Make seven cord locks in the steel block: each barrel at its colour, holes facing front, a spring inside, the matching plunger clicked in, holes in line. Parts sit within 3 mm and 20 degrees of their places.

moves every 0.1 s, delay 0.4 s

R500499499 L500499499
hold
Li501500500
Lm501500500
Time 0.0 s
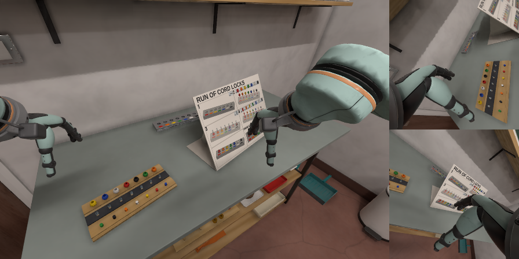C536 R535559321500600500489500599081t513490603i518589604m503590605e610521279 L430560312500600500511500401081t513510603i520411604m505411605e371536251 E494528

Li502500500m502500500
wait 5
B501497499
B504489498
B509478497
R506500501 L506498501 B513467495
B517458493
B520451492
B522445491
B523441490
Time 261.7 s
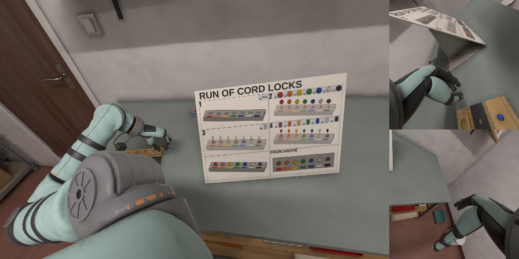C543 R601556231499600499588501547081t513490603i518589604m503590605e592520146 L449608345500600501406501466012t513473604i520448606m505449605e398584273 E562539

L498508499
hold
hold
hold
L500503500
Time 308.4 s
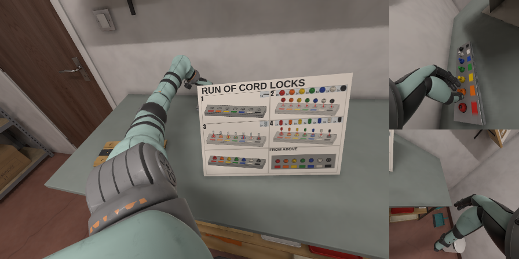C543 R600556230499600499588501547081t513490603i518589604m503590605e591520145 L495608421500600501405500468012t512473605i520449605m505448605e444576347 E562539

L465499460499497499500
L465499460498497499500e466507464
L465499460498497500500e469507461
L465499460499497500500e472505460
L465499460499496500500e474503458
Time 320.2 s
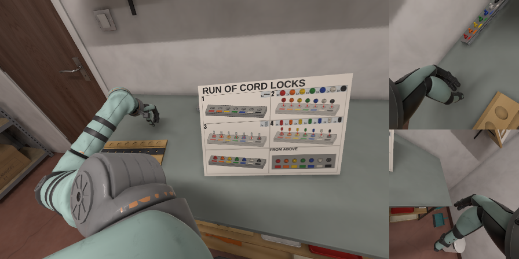C543 R600556230499600499588501547081t513490603i518589604m503590605e592520146 L437608384500600501473501404012t512473605i520448605m506449605e402584299 E562539

L457499465500490500500
L457500466499490500500e506504461
L461504468499491500500e513514469
L467510473499491500500e514514475
L477514481499491500500
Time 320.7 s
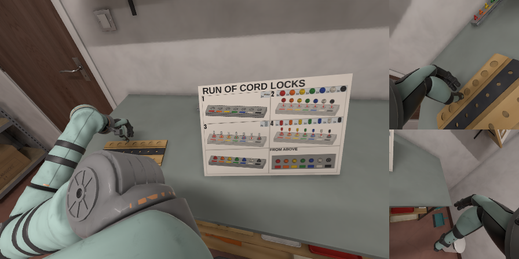C543 R601556231499600499588501547081t513490603i518589604m503590605e592520146 L414608364500600501490501400012t512473605i520448605m506449605e398584274 E562539

L489515491500493500500
L497512498500496500500
hold
L500500500500499501500
hold
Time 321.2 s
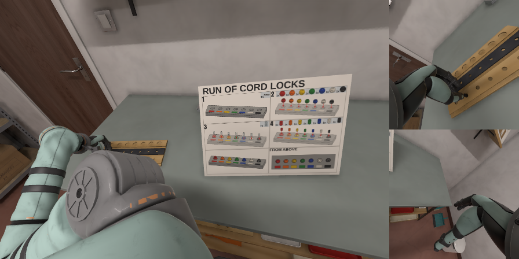C543 R601557231500600499588501547081t513490603i518589604m503590605e592520146 L397614351501600500508500400012t512473605i520448605m506449605e405590258 E562539

hold
L500504500
L500508500
L499509500
L499508500
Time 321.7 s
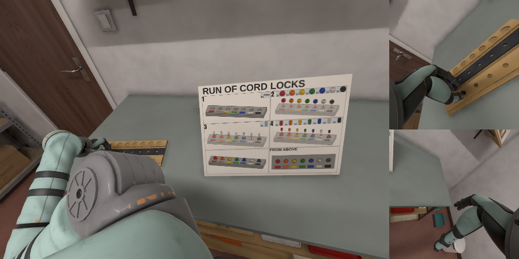C543 R601557231499600499588501547081t513490603i518589604m503590605e592520146 L397616351500600500510500401012t512473605i520448605m506449605e405591257 E562539

hold
L500500499499500500500
hold
Lt501501500
Lt501497500i500503500m500502500
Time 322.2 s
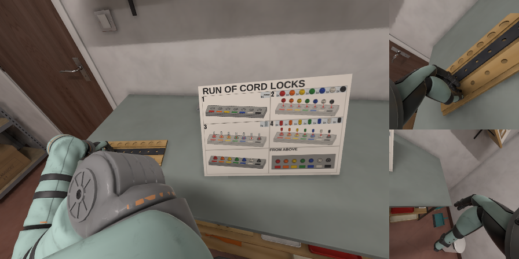C543 R601557231499600499588501547081t513490603i518589604m503590605e592520146 L397620351500600500510500401012t512473605i520448605m506449605e407593257 E562539

Lt501495500i500505500m500504500
Li500505500m500504500
Lt500494500i500506500m500505500
Lt500494499i500506500m500505500
Lt500498499i500501499m500501500
Lt501497499i500501499
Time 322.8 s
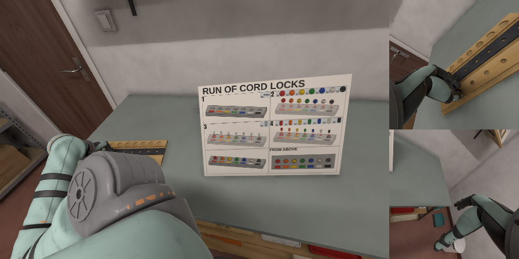C543 R601557231499600499588501547081t513490603i518589604m503590605e592520146 L397620351500600499510499401006t512470605i520452606m506452605e407593258 E562539

hold
hold
L499498500
L499496501
L500492500
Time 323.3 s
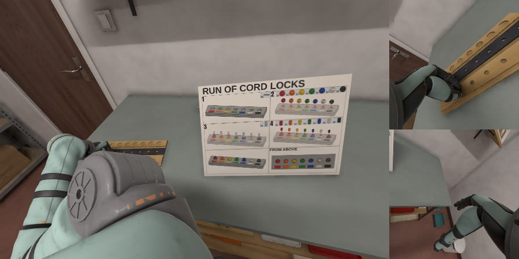C543 R601557231499600499588501547081t513490603i518589604m503590605e592520146 L397620351500600499510499401003t512469605i520454605m506453605e407593258 E562539

L501488500501501500500
L506485505501505500500
L513483512500509500500e490492514
L522487520500514499500e491496523
L529493527500518499500e493499530
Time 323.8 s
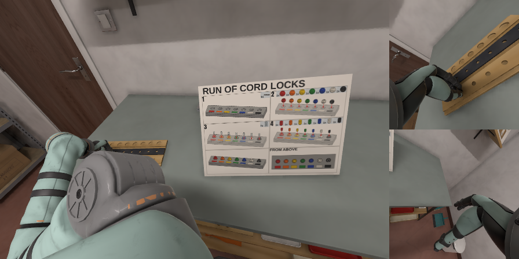C543 R601557231500600499588501547081t513490603i518589604m503590605e592520146 L397618351500600499510499401002t513468605i521454606m506453605e406592258 E562539

L532497530500519500500e495500534
L533498531501519500500e498502536
L533498531501519500500e499500538
L534498530500519500500e501499540
L534498530500518500500e505501540
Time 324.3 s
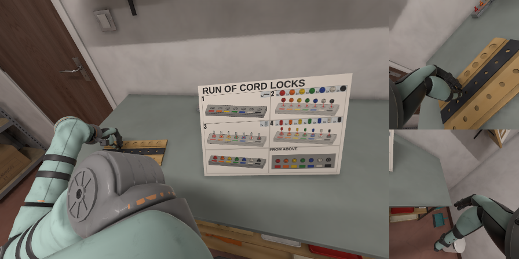C543 R601556231500600499588501547081t513490603i518589604m503590605e592520146 L410612363500600499482499402002t513468605i521454606m506453605e401589271 E562539

L533498530501518499500
L534498530501519499500
L534499530501519500500
L532501529501519500500e517500541
L530504527501519500500e521502538
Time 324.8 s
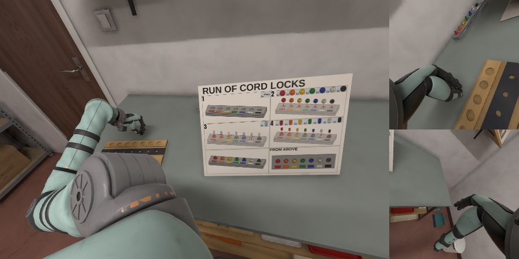C543 R601556231500600499588501547081t513490603i518589604m503590605e592520146 L428612380500600499449500414002t513468605i521454606m506453605e402589293 E562539

L523509521501518500500
L515513514501518500500
L508513506501515500500
L502510500501511500500
L500505499501506500500
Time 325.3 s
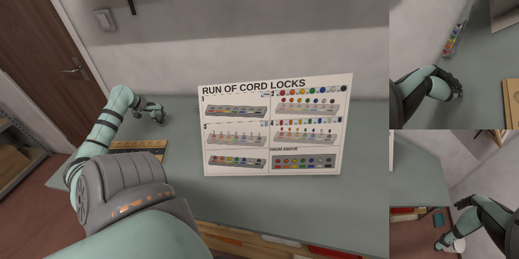C543 R601556231500600499588501547081t513490603i518589604m503590605e592520146 L444614395500600500423500436002t513468605i521454606m506453605e409588311 E562539

hold
hold
L499498498500500500500
hold
hold
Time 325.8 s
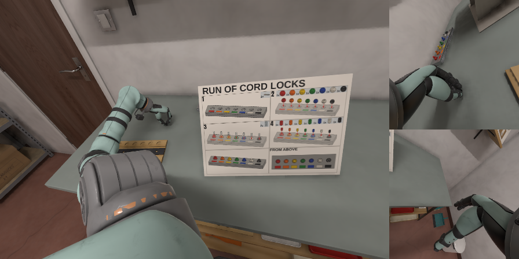C543 R600556230500600499588501547081t513490603i518589604m503590605e592520145 L447620398500600501411500454002t513468605i521454606m506453605e415589319 E562539

B499500499
L498498497 B498501497
L497498496500499500500 B497503495
L496498495500498500500 B496505493
L495499495500498500500 B495506492
L494499494500498499500 B494506490
L495499493500498499500 B493507488
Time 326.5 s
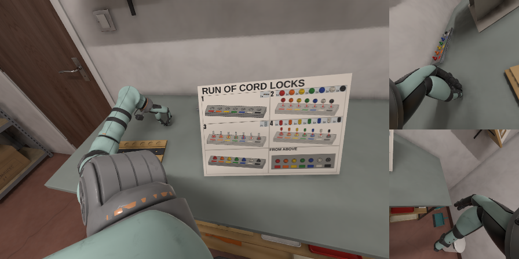C543 R600557230499600499588501547081t513490603i518589604m503590605e591520145 L446620397500600500411500453002t513468605i521454606m506453605e414589318 E562539

L494498491500497500500 B493508487
L493498491500497500500 B492509485
L494499491500497500500 B491510484
L493499490500497500500 B490511483
L492498489500496500500 B489511482
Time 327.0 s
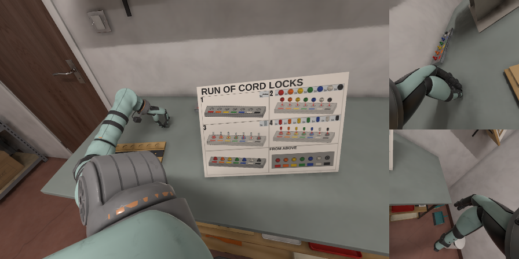C543 R600556230499600499588501547081t513490603i518589604m503590605e591520145 L444621394500600500414501450002t513468605i521454606m506453605e412590314 E562539

L492498489500496500500 B489511482
L493498488500497500500 B489512482
L493499488499497500500e497504488 B489512481
L493499489499496500500 B489512481
L494498489500496499500 B489512482
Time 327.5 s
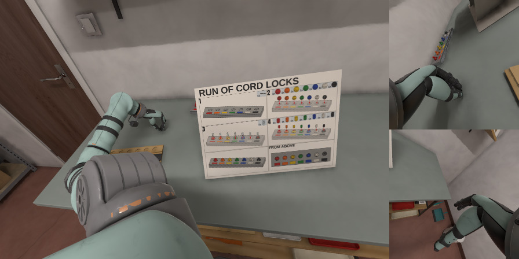C543 R600556230499600499588501547081t513490603i518589604m503590605e591520145 L440620389500600501417500444002t513468605i521454606m506453605e409591308 E562539

L493498488500496499500 B489511482
L493498488500497500500 B490511482
L494498489500497500500 B491511483
L495499490500497500500 B491510485
L496499491500497500500 B491509486
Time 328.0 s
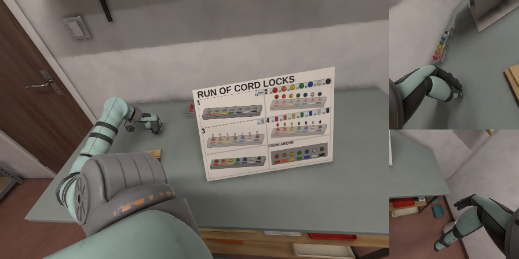C543 R601556231499600499588501547081t513490603i518589604m503590605e591520145 L437620383500600500421501438002t513468605i521454606m506453605e406592301 E562539

L496498491500497500500 B492508487
L497497492500498500500 B493507488
L497498493500498500500 B495506490
L498498494 B496505492
L499498496500499500500 B496504494
